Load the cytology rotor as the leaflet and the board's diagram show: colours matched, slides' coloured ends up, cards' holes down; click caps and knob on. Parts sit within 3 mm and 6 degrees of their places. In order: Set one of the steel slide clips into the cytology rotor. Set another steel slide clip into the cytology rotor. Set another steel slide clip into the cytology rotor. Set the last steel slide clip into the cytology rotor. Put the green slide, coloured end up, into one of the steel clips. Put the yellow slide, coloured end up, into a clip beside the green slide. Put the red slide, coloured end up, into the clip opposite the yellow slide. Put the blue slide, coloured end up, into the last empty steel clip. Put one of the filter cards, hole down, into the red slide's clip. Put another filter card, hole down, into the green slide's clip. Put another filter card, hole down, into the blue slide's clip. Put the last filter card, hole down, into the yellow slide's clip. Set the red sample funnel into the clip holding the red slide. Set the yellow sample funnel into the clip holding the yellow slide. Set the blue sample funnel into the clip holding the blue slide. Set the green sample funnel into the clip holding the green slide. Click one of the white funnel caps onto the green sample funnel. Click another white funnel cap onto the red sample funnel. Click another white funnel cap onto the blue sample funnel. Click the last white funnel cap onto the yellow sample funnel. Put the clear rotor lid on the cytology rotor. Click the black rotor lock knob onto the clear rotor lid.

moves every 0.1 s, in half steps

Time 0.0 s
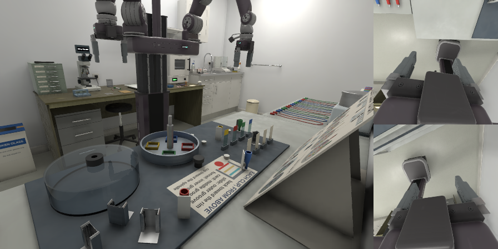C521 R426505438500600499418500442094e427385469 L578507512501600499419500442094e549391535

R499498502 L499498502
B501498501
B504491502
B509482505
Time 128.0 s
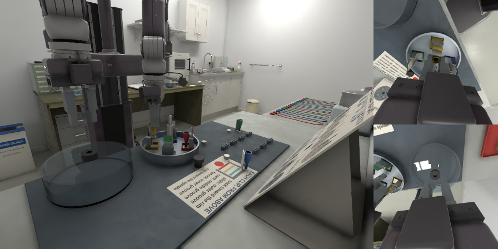C521 R444535343500600500430500429028e426417374 L476551388500600499501501600018e473433421

L500510503
L500522503
L500530503
L500530503
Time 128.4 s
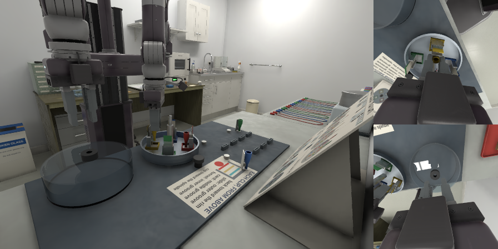C521 R444535343500600500430500429028e426417374 L476556388500600499501501600018e473436420

L500526503
L499518504
L498508503
L499502502
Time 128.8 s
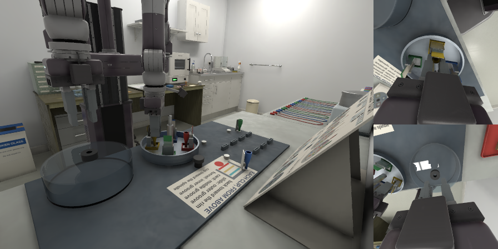C521 R444535343500600500430500429028e426417374 L476560388500600499501501600018e473440418

hold
hold
L500498503500500500510
hold
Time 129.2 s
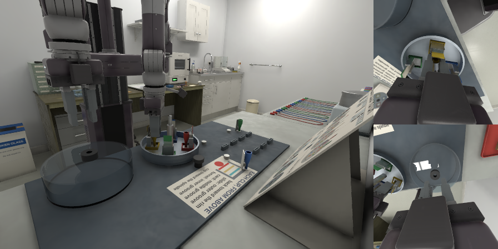C521 R444535343500600500430500429028e426417374 L476560388500600499501501600028e473440418

hold
hold
L500494503
L500472503
L502446501
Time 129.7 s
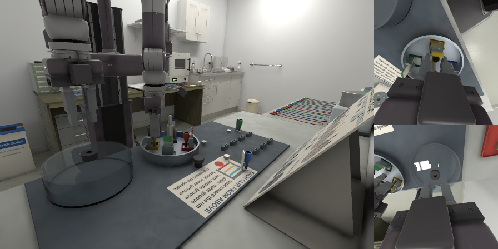C521 R444535343500600500430500429028e426417374 L476558388500600499501501600028e473438419

L506418499
L512400497
L531396490501502498500
L554404482501502496500
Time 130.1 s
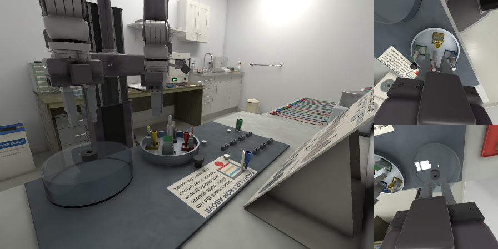C521 R444535344500600500430500429028e426417374 L479539387500600498501502600028e474424426

L583440473501504496500
L606482465500506493500
L614518461500506493500
L613536463500506493500
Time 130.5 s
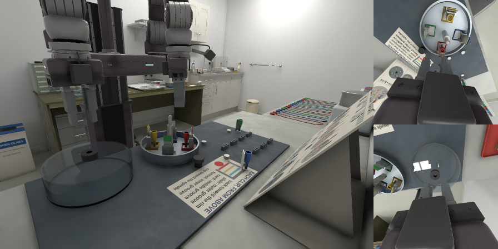C521 R444535343500600500430500429028e426417374 L499533380504600499505501600028e483425426

L612544464499506492500
L612546464498506489500
L612546464497506490500
L612546464499506492500
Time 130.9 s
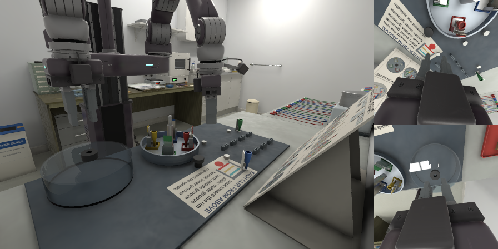C521 R444535343500600500430500429028e425417374 L522542372509600498509501600028e495440420

L612546464499506492500
L607546463497504490500
L590546471499504492500
L570542478499504492500
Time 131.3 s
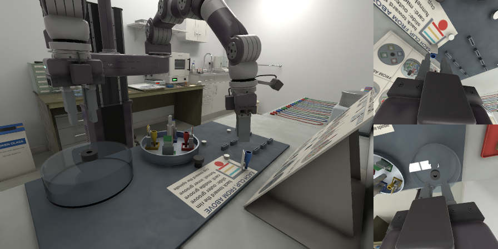C521 R445535343500600500430500429028e425417374 L544552364513599498513500599028e506460417

L540526489
hold
hold
hold
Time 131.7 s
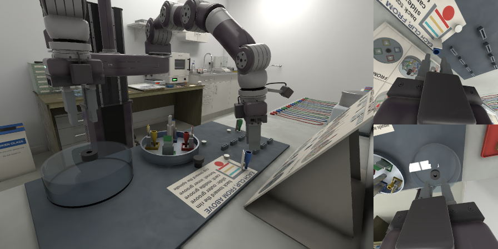C521 R444535344500600500430500429028e425417374 L549555362516599498514500599028e507466416

hold
hold
L499514502
L498530503502498501500
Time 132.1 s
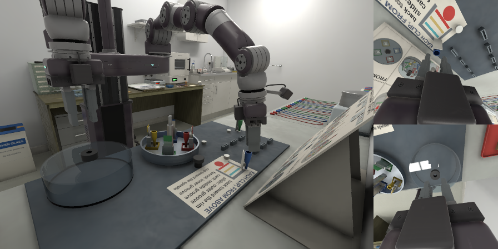C521 R444535344500600500430500429028e425417374 L549557362516599498514500599028e507468416

L497536505
L498530503
L499518502
hold
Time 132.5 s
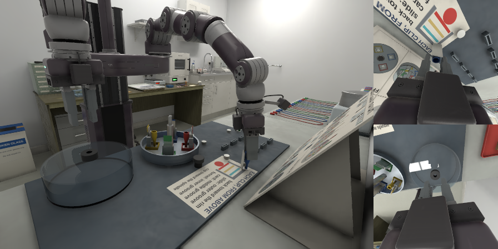C521 R444535343500600500430500429028e425417374 L549563362515599499513499599028e507474416

hold
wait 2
L499498504500500500486
hold
hold
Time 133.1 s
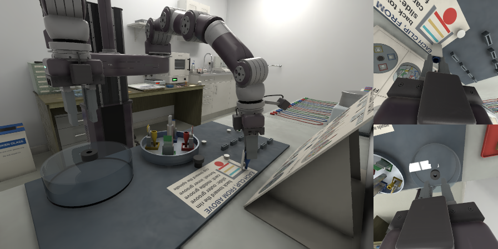C521 R444535344500600500430500429028e425417374 L549563363515599498513500599018e507474416

hold
L498494503497496500500
L489478509494478501500
L480464515492454501500
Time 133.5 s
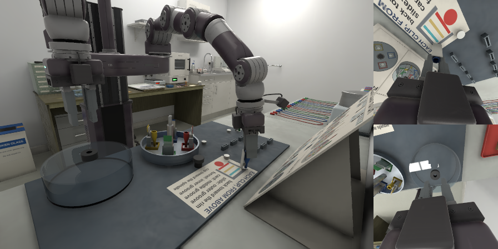C521 R444535343500600500430500429028e425417374 L548562363515599497506502600018e507471416

L468458521488428503500
L457464529485408507500
L454470531484400508500
L454472531484398508500
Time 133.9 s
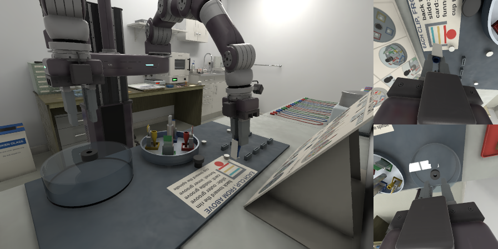C521 R444535344500600500430500429028e425417374 L540554368514599495448511585018e504456418

L455472529484396508500
L455472529486396510500
L455474529487398511500
L455474529487396511500
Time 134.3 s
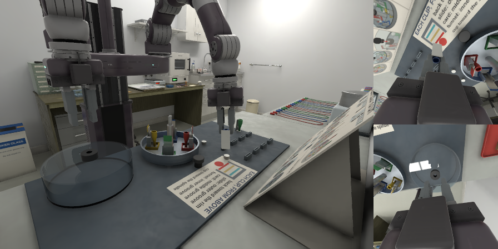C521 R444535344500600500430500429028e426417374 L530549373511599493404513525018e500444421

L455474529487396511500
L455472529487398511500
L455472529489398512500
L455474529488396513500
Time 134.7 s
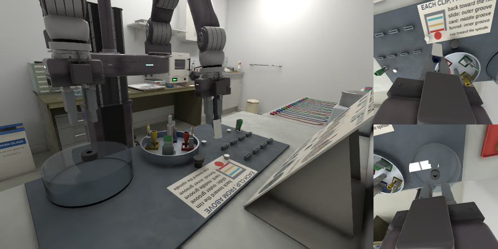C521 R444535344500600500430500429028e426417374 L521544379509599491413504452018e495435425

L455474529488396513500
L455474529491398513500
L455474529491398513500
L455474529491398516500
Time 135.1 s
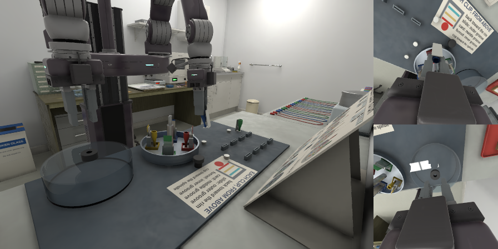C521 R444535344500600500430500429028e426417374 L512539385507599489470492405018e490427430

L456474527491398516500
L456476530491398516500
L455478529491398516500
L455482529493398517500
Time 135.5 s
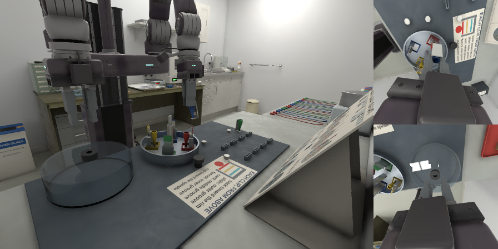C521 R444535344500600500430500429028e426417374 L502534390505599486544486411018e485421436

L456488527494398518500
L456496527494398518500
L457516529496398519500
L457538529497402518500
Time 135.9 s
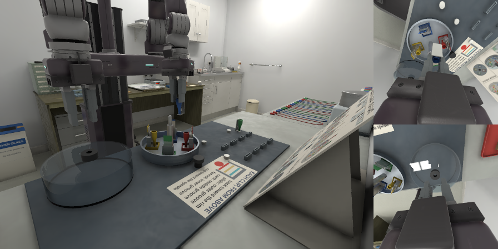C521 R444535344500600500430500429028e426417374 L493534396502599485594493466018e481418439

L470560521498430513500
L482568512497460508500
L493546507498482503500
L498516506
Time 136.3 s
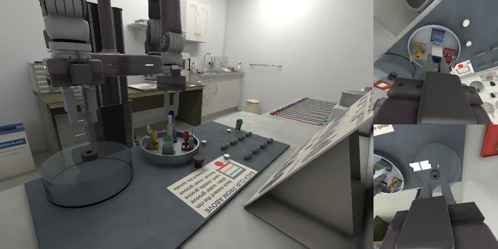C521 R444535343500600500430500429028e426417374 L488546399501599484600499501018e480425434

L499500504
hold
hold
hold
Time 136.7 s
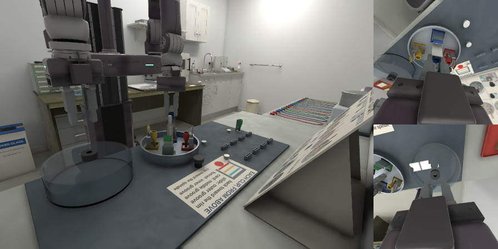C521 R444535344500600500430500429028e426417374 L488546399501599484600499501018e480426434

L500498500
L498498499
hold
hold
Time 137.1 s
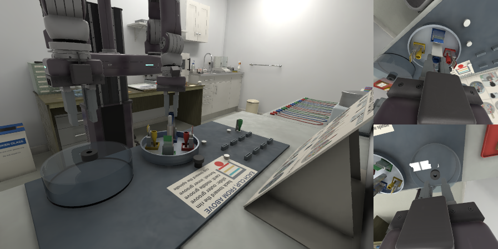C521 R444535344500600500430500429028e426417374 L488546398501599484600499501018e480426433

hold
L500506507
L501514513
L500516510498500499500
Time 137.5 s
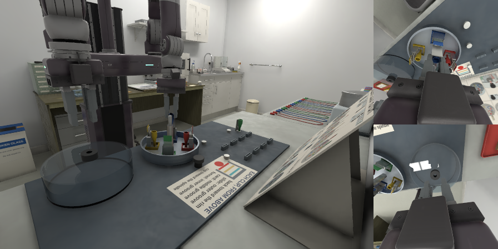C521 R444535343500600500430500429028e426417374 L488549400501599484600499501018e480427434

L499514504
L499512502
L500510503
L500506503
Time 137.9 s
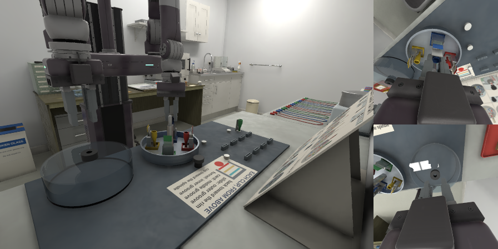C521 R444535343500600500430500429028e426417374 L488551400501599483600499501018e481430434

hold
hold
hold
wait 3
L499498504
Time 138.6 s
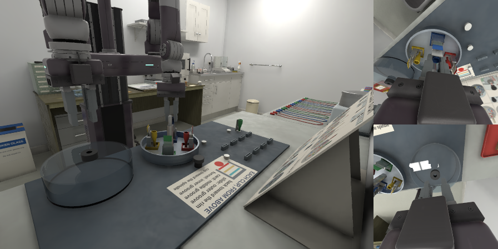C521 R444535344500600500430500429028e426417374 L488551400501599483600499501018e481430434

hold
hold
hold
L499512502
L499524502
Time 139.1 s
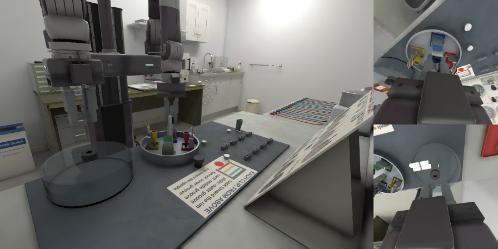C521 R444535344500600500430500429028e426417374 L488552400501599483600499501018e481431434

L499530502
L500528503
L500524503
L500518503
